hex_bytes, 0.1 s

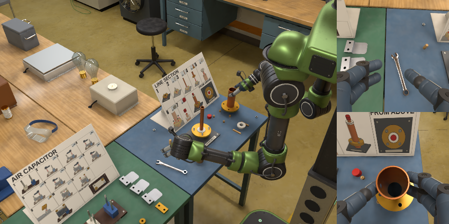R 321 1184 1493, -51 77 38, 59 0 80, 35, tips 0 -26 144, 12 26 147, -12 25 146. L -32 1116 1020, -44 77 47, 73 0 68, 34, tips 0 27 145, 12 -25 147, -12 -25 146. Base. Camera 2200, -2 66 75, 100 4 0

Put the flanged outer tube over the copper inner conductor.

89E74576B8467FA7AAD73800800800800800800800800800800800800800800800B91800800800800800800800800800800800800
